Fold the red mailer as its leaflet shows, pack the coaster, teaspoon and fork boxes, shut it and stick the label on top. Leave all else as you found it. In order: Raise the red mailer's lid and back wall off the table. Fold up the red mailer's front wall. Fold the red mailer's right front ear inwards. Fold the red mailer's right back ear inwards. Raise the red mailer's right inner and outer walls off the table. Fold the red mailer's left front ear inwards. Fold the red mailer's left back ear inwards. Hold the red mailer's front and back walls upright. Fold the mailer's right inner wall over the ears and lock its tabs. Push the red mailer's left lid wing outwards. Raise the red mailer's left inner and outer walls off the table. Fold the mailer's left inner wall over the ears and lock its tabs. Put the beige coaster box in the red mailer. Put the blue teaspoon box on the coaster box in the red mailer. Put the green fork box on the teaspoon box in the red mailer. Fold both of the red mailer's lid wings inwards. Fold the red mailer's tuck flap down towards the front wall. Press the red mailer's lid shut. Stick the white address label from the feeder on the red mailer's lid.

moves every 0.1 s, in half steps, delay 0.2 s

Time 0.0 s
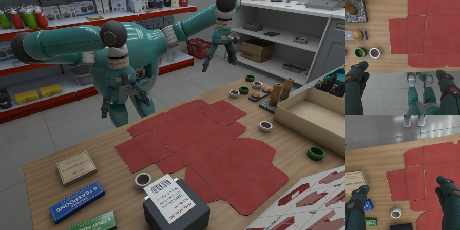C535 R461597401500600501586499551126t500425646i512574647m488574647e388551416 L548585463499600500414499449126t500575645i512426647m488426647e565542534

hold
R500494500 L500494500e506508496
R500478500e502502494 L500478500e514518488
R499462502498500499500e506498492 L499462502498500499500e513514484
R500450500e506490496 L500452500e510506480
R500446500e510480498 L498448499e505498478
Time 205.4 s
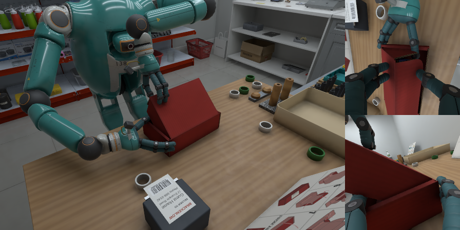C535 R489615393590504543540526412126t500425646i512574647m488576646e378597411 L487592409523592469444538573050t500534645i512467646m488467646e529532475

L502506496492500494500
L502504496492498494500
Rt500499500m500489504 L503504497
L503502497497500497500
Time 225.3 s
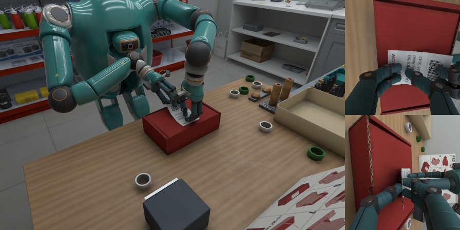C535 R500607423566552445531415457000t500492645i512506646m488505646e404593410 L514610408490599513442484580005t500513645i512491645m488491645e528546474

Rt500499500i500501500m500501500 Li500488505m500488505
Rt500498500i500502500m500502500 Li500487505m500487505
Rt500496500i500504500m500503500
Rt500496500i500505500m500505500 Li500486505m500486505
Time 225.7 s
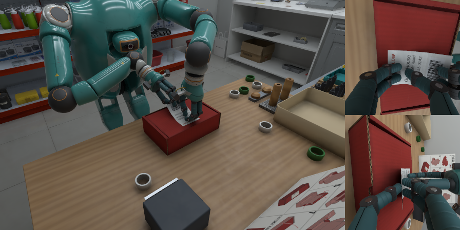C535 R500607423566552445531415457000t500491645i512507647m488506646e404593410 L514610409490599513442484580005t500513646i512491645m488491645e528546474

Rt500493500i500507500m500508500 Lt500502500i500485505
Rt500493500i500506500 Lm500485505
Rt500494499 Li500485505m500485505
Rt500496499 Li500484505m500484505
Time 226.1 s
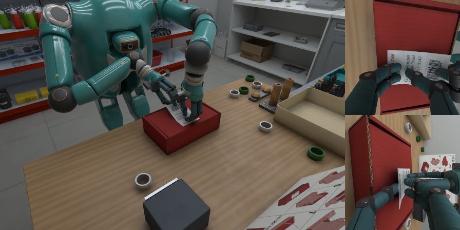C535 R500607423566552445531415457010t500485646i512512646m488512646e404593410 L513609409490599513442484580007t500514646i512490646m488490646e528546474

Lt500499500
R498498504505500504500 Li500483506m500483506
R495498507510500508500t500501500
R494500510513500510500t500503500 Li500483506
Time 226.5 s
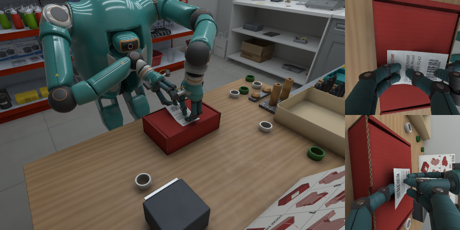C535 R501607423566552445531415457019t500479645i512515646m488515647e405593410 L513609409490599513442484580008t500514646i512489646m488489646e528545474

R490500513515500511500e510494498 Li500482506m500482506
R489498517517500511500t500503499e510492498
R488494519517498511500t500502499 L499522502i500481506m500481506
R487494521515498511500t500502499 Li500482505
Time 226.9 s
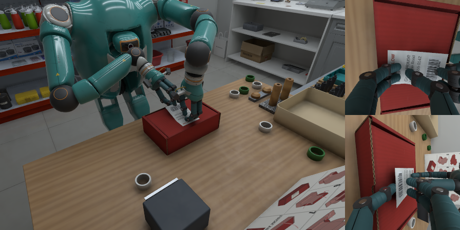C535 R500607424561561450537422449017t500481646i512515646m488515647e406593410 L513609409490599513442484580008t500514645i512489646m488489646e528545474

R487494521513498510500
R493496506t500501500 Li500486504m500486504
Lm500487503
L503526503i500487503
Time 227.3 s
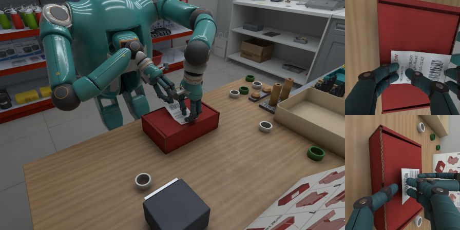C535 R497606428557570457542430442015t500483645i512515646m488515647e408592410 L513609409490599513442484580011t500514645i512486648m488486648e528545474

L503524503i500487503m500487503
hold
Li500488504m500488504
R503502497
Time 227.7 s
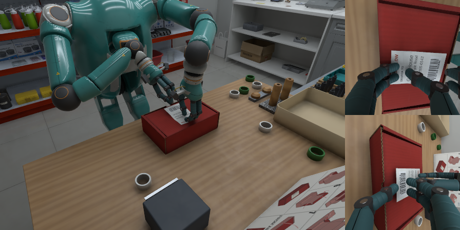C535 R497606428557570457542430442014t500484645i512515646m488515647e408592410 L513609409490599513442484580011t500514645i512486647m488486647e528545474

hold
R503502497502500501500 Li500489504
L503524503m500489504
hold
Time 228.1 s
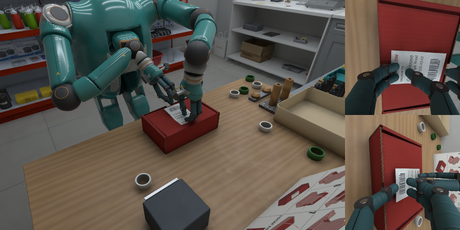C535 R497606428557570457542430442014t500484645i512515646m488515647e408592410 L513609409490599513442484580011t500514645i512486647m488486647e528545474

Li500489504
R480498481500504500500t500497500i500503500m500503500 Li500489504m500489504
R442494448500508500500
R424488421500506500500t500495500i500505500m500505500e402480464
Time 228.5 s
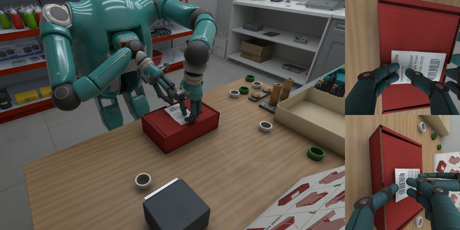C535 R497606428557570458542431442014t500484645i512515646m488515647e408592410 L513609409490599513442484580010t500514645i512486647m488486647e528545474

R434482410500500500500e395464461 Li500490504m500489504
R450478406500492500500t500495500i500505500m500505500 Lm500490504
R462478404500486500500
R466478404499486502500t500495500i500506500m500506500 L502524505
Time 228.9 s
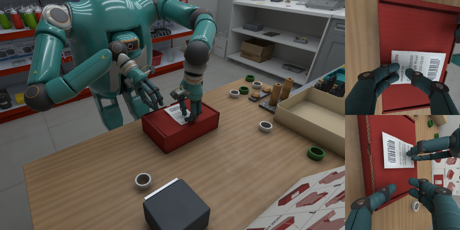C535 R482603411556570456541430441024t500479645i512520646m488520647e390588404 L513609408490599513442484580010t500514645i512487647m488487647e528545474

R467476402499486502500t500496500i500504500m500504500
R470478410500486500500t500495500i500504500m500505500
R474482427500488500500t500497500i500503500m500503500 Li500490504
R484488450500492500500
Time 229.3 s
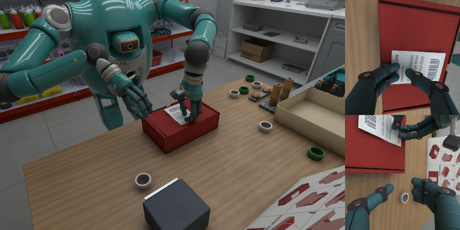C535 R474597390560570462548430446035t500473645i512526647m488526647e370576400 L513609408490599513442484580010t500514645i512487647m488487647e528545474

Lm500490504
R500500494
hold
hold
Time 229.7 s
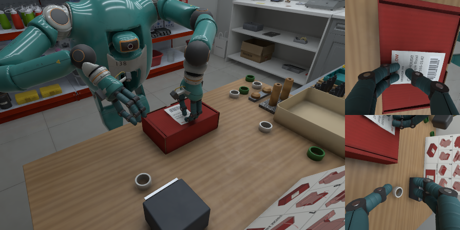C535 R471595382562570466550430448039t500471645i512528647m488528647e362570399 L513609408490599513442484580010t500514645i512487647m488487647e528545474

hold
hold
R502504501
Li500491504
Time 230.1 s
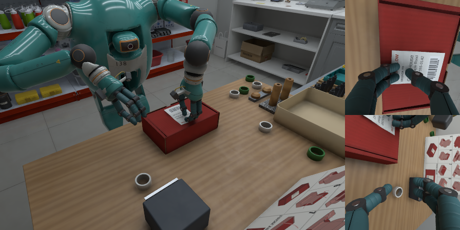C535 R471595382562570465550430448040t500471645i512528647m488528647e362570399 L513609408490599513442484580010t500514645i512487647m488487647e528545474

hold
Lm500490504
hold
L501524507m500490504
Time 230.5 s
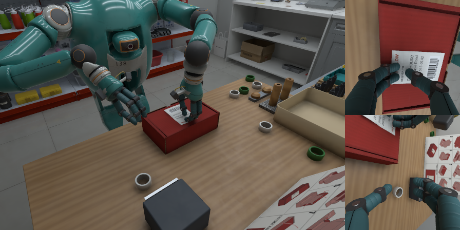C535 R471595383562570465550430448040t500471645i512528647m488528647e362570399 L513609408490599513442484580010t500514645i512487647m488487647e528545474

L492520520
L482516534
L475518544i500494502m500494502
L473518545i500499501m500499501
